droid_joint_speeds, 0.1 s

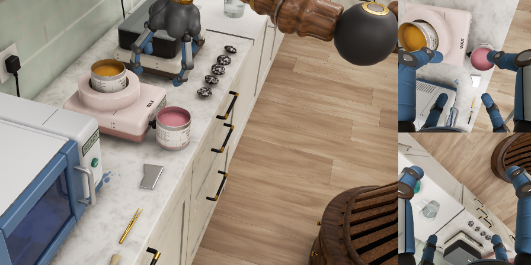R joints -36 102 75 115 73 98 8, 558 -414 1231, 0 0 -100, 0 100 0, 195, tips 0 -110 179, 109 0 179, 0 109 179, -109 0 179. L joints 53 89 -86 82 80 -85 83, 825 426 1087, 20 4 -98, -58 -80 -16, 119, tips 0 70 179, 68 0 179, 0 -68 179, -68 0 179. Torso joints 368. Camera 445 1401 1711, 21 -75 -63, -95 -32 6

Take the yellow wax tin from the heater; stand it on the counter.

[-0.01, 0.00, 0.00, 0.01, 0.00, 0.00, 0.00, 0.00, 0.000, 0.000, 0.000, 0.000, 0.000, 0.000, 0.000, 0.000, 0.000, 0.000, 0.000, 0.000, -0.46, -0.10, 0.04, -0.75, -0.15, 0.20, -0.61, 0.39, 0.000, 0.000, 0.000, 0.000, 0.000, 0.000, 0.000, 0.000, 0.000, 0.000, 0.000, 0.000, 0.002]
